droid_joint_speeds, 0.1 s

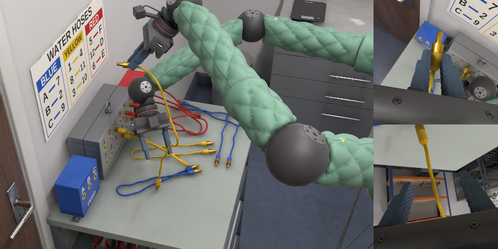R joints 92 20 -98 76 139 -69 98, 828 129 133, -40 61 -69, -82 -58 -3, 63. L joints 127 39 -103 97 -99 86 -107, 866 205 512, 62 19 -76, 30 -95 0, 14. Torso joints 630. Base. Camera 502 1300 1238, 15 -76 -63, -98 -20 1

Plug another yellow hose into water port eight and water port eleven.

[-0.07, -0.38, -0.18, -0.58, -0.06, -0.59, -1.01, 0.59, -0.01, 0.01, -0.01, 0.03, -0.01, -0.01, 0.02, 1.00, 0.017, 0.000, 0.000, 0.00]
